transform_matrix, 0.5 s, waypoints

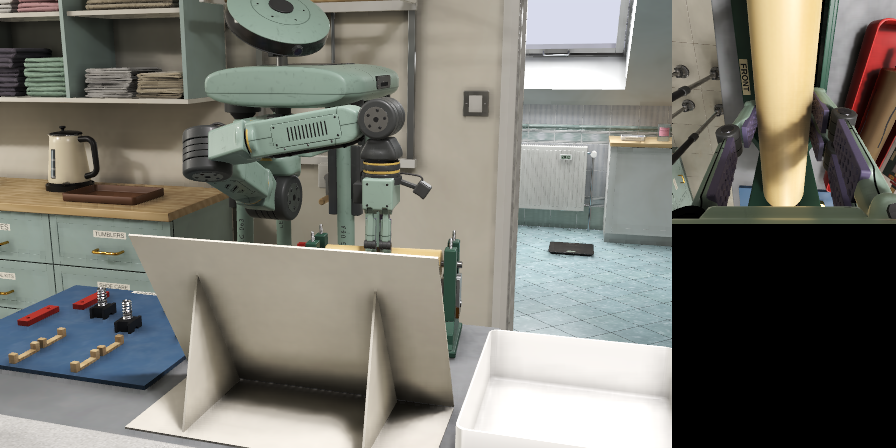R 588 372 1008, 0 0 -100, 99 10 0, 47. Base. Camera 1814 731 1358, -92 -33 -22, -34 94 -1
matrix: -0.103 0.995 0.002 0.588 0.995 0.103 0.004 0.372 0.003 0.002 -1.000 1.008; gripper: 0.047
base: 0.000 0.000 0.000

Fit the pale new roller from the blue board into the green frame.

matrix: -0.104 0.995 0.002 0.588 0.995 0.104 0.003 0.372 0.002 0.002 -1.000 0.999; gripper: 0.037
